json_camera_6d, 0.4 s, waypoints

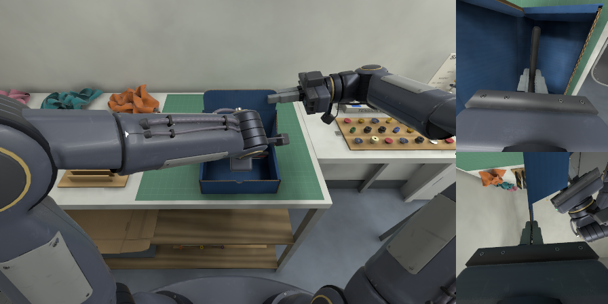R 110 -135 543, -99 11 13, 0 75 -66, 2. L 28 5 604, -1 16 99, 1 99 -16, 11. Base. Head 0 49. Camera 1379, 0 -66 -75
{"right": {"position": [0.110, -0.135, 0.543], "rotation": [0.168, 0.650, 0.742, 0.000, 0.752, -0.659], "gripper": 0.002}, "left": {"position": [0.028, 0.005, 0.604], "rotation": [1.000, -0.007, 0.009, 0.008, 0.987, -0.159], "gripper": 0.011}, "base": [0.000, 0.000, 0.000], "head": [-0.002, 0.854]}

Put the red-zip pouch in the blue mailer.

{"right": {"position": [0.111, -0.135, 0.543], "rotation": [0.176, 0.649, 0.741, 0.000, 0.752, -0.659], "gripper": 0.000}, "left": {"position": [0.028, 0.015, 0.629], "rotation": [1.000, -0.012, 0.003, 0.012, 0.987, -0.161], "gripper": 0.030}, "base": [0.000, 0.000, 0.000], "head": [-0.002, 0.854]}
